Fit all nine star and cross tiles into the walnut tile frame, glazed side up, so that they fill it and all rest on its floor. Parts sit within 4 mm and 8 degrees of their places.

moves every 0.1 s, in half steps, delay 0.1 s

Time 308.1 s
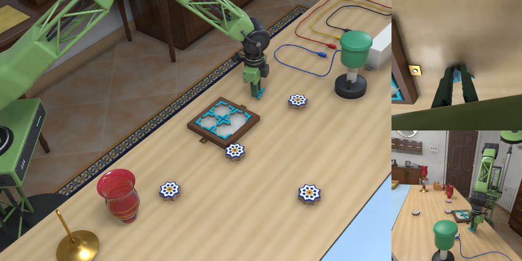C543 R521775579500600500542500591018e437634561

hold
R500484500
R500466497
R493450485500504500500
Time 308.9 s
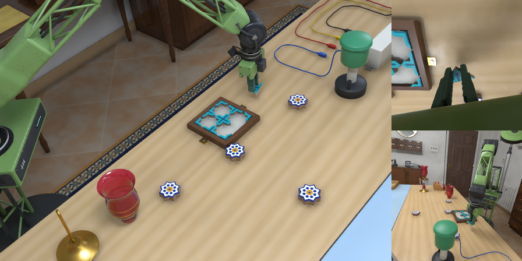C543 R517764572500600499547500588018e431625556

R453492410502520501500
R453498410499518502500
R452500412499518502500
R458506421500518500500
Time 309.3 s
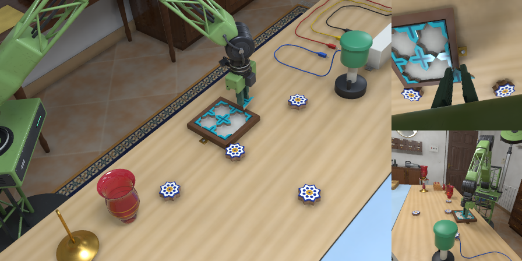C543 R507762553500600500559500581018e426616544

R466506434500514500500
R475512455499508502500
R485514472499506502500
R494514488
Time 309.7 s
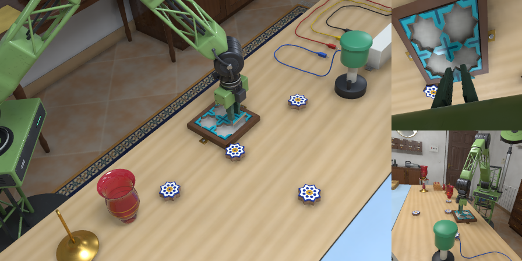C543 R500764539500600500567500574018e424613535

R498512496
R500512500
R500510500
R500506500
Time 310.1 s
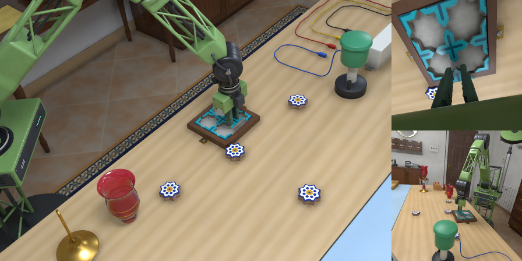C543 R499766537500600500568500573018e425614535

R500502500
R500502500
hold
hold
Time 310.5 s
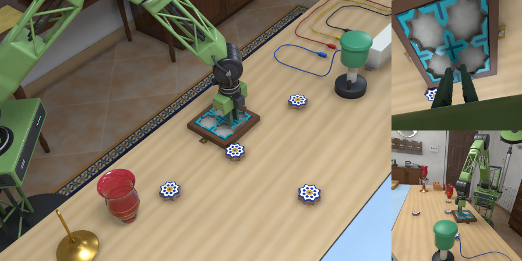C543 R499767537500600500568500573018e426615535

hold
R502502501
R503506500
R501514498
R500518500
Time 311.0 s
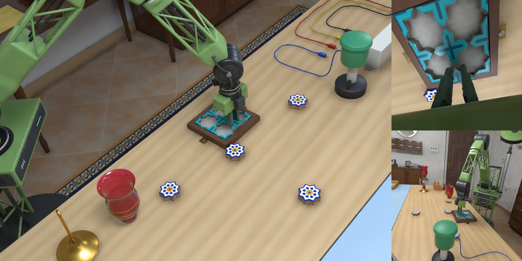C543 R499768537500600500568500573018e426615535

R500516500
R500510500
R500504500
hold
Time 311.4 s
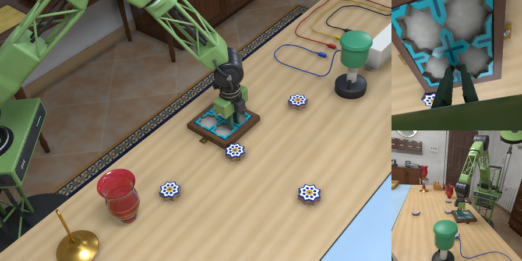C543 R499771537500600500568500573018e428617535

hold
R500500500500500500510
R500500500500500500506
hold
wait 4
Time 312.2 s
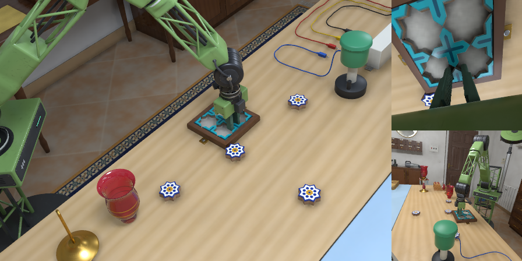C543 R499771537500600500568500573024e428617535

hold
R500498500
R500484500
R500468497500502500535
R499456484500508500500
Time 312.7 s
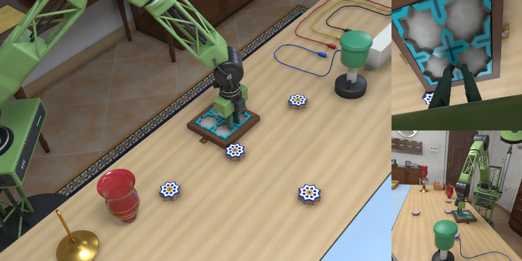C543 R499769537500600500568500573024e427616535

R497454466500518500500
R494462439500532500500
R491474423500542500500
R490490421500542500500
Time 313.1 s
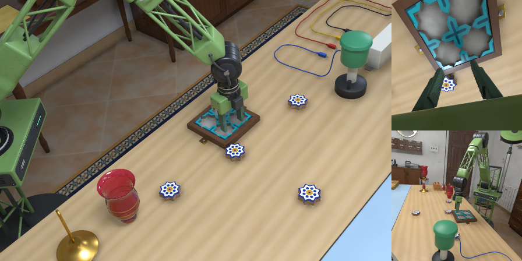C543 R498760528500600500580500560059e422611530

R492504435500534500500
R496512458500522500500
R497518476500512500500
R500516490498506499500
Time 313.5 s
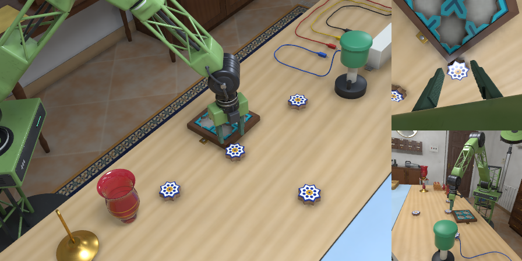C543 R497761516500600500591500541059e421610521

R500514497
R499508502
R500504500
R500502500
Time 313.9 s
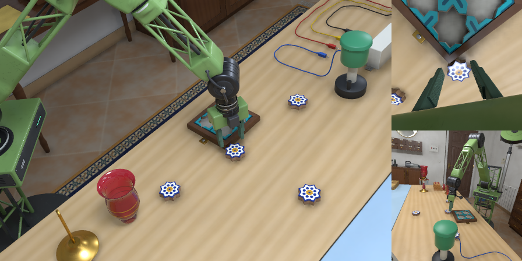C543 R497764515501600500592499539059e422611521

hold
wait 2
R500512500
R500526500
R500532500
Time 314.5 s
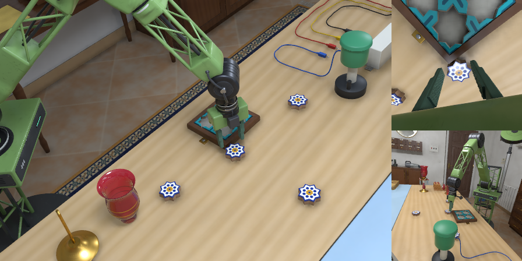C543 R496765515501600500592499539059e423612520

R500526500500500500479
R500516500
R500508500
hold
